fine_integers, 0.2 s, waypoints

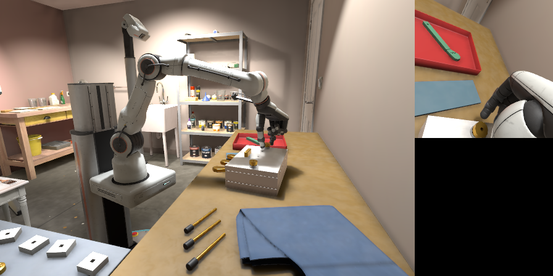R 606 324 113, 0 -1 -100, 29 96 -1, 26, tips 21 33 177, 21 99 178, 9 62 106, -14 57 94, -30 55 85. Base. Camera 931 -649 385, -54 81 -24, 84 55 -2
60579,32415,11318,-4538,-31057,99,2559,2093,3341,17667,2147,9878,17777,909,6182,10567,-1421,5690,9406,-3002,5530,8477,0,0,0

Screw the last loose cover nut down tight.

60488,32379,11435,-4619,-31098,17,2564,2104,3339,17667,2189,9901,17831,900,6182,10578,-1431,5708,9339,-2959,5531,8491,-5,-1,2
